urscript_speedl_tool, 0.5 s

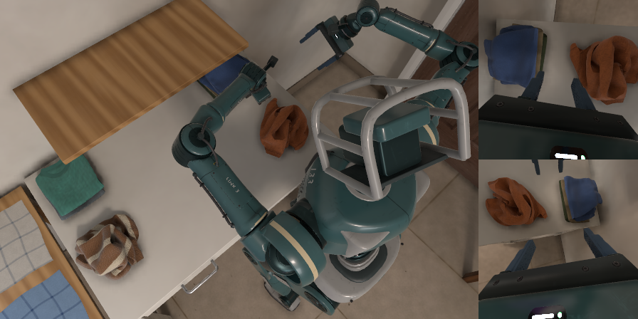R 249 889 817, -61 80 -1, -58 -44 68, 95. L 63 964 716, 10 91 41, 58 29 -77, 54. Base. Camera 1891, 1 90 43, 100 -1 0

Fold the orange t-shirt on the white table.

speedl(in_tool([0.003, -0.055, -0.097, 0.25, 0.36, 0.09]), a=5) # right
rq_move(19) # right
speedl(in_tool([0.090, 0.032, 0.104, -0.37, 0.03, -0.06]), a=5) # left
rq_move(130) # left
set_base([0.000, 0.000, 0.000])
